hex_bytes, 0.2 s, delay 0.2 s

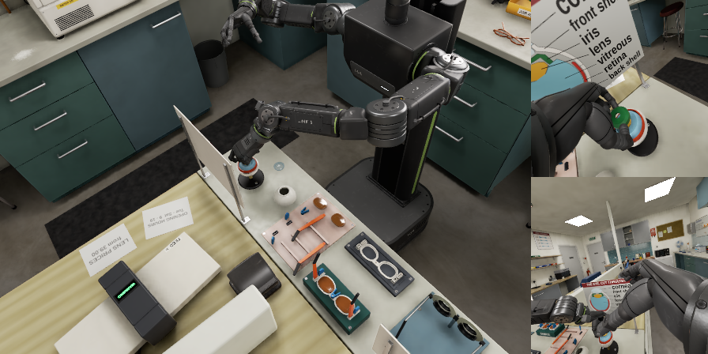R -149 663 1009, 23 42 -88, -83 -39 -40, 81, tips 13 -10 103, 18 89 104, 3 90 105, -11 90 102, -24 88 86. L -180 913 774, -9 98 18, 89 0 45, 18, tips 14 -18 90, 14 -61 91, 5 -37 55, -9 -35 49, -19 -34 44. Base. Camera 1021, -10 79 60, 99 13 0

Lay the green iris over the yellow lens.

8008008008008008000008008008008008008008008008008008008008008008007FC8007FE800800800D17800800800800800800800800817802806812800800800800800800
